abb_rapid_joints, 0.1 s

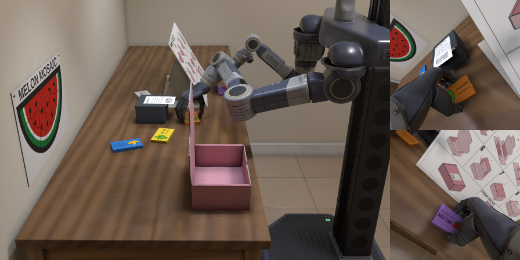R joints 95 41 -60 116 51 -91 -12, 389 -410 795, 3 -7 -100, 100 6 2, 53, tips 15 14 124, 21 81 125, 4 82 125, -13 82 121, -28 79 109. L joints -11 76 -77 70 33 -97 81, 532 -101 795, 2 8 -100, -99 -15 -3, 53, tips 15 -15 124, 21 -82 125, 4 -83 125, -13 -82 122, -28 -79 109. Torso joints 415. Base. Camera 491 1461 1464, 2 -91 -42, -100 -1 -1
T_ROB_R: MoveAbsJ [94.9,40.6,-59.5,116.1,51.1,-90.8,-12.2], vmax, fine, tool0;
T_ROB_R: g_MoveTo 52.7;
T_ROB_R: Set_thumb [14.6,13.7,124.2];
T_ROB_R: Set_index [21.3,81.0,125.5];
T_ROB_R: Set_middle [3.8,81.9,125.1];
T_ROB_R: Set_ring [-12.8,81.6,121.4];
T_ROB_R: Set_little [-27.7,78.9,109.2];
T_ROB_L: MoveAbsJ [-10.6,76.1,-77.2,69.8,33.3,-96.5,80.6], vmax, fine, tool0;
T_ROB_L: g_MoveTo 52.6;
T_ROB_L: Set_thumb [14.7,-14.6,124.1];
T_ROB_L: Set_index [20.5,-81.8,125.4];
T_ROB_L: Set_middle [4.4,-82.6,125.2];
T_ROB_L: Set_ring [-13.0,-81.7,121.5];
T_ROB_L: Set_little [-27.5,-79.4,109.5];
Set_torso [414.8];
Set_base [0.0,0.0,0.0];

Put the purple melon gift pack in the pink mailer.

T_ROB_R: MoveAbsJ [94.2,41.7,-58.5,116.5,52.1,-91.4,-11.4], vmax, fine, tool0;
T_ROB_R: g_MoveTo 37.5;
T_ROB_R: Set_thumb [15.7,32.3,121.3];
T_ROB_R: Set_index [21.1,72.2,124.7];
T_ROB_R: Set_middle [3.8,77.5,124.4];
T_ROB_R: Set_ring [-12.8,79.9,121.2];
T_ROB_R: Set_little [-27.7,77.9,109.1];
T_ROB_L: MoveAbsJ [-10.7,76.8,-76.5,70.0,33.5,-97.4,80.2], vmax, fine, tool0;
T_ROB_L: g_MoveTo 37.9;
T_ROB_L: Set_thumb [15.6,-31.3,121.4];
T_ROB_L: Set_index [20.2,-72.6,124.4];
T_ROB_L: Set_middle [4.5,-77.4,124.4];
T_ROB_L: Set_ring [-12.8,-80.7,121.4];
T_ROB_L: Set_little [-27.2,-79.6,109.4];
Set_base [0.1,0.0,0.0];
